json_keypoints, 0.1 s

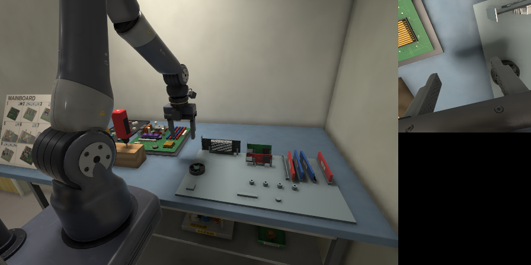R 427 -74 113, 1 1 -100, 0 -100 -1, 72. Base. Camera -183 -334 424, 86 28 -42, 27 -96 -7
{"arm": {"points": [426.2, -74.6, 232.7, 426.9, -27.9, 113.0, 427.1, -119.6, 112.3]}, "base": [0.0, 0.0, 0.000]}

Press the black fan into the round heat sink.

{"arm": {"points": [387.8, -108.9, 224.4, 391.3, -63.2, 104.3, 383.5, -154.6, 104.4]}, "base": [0.0, 0.1, 0.000]}
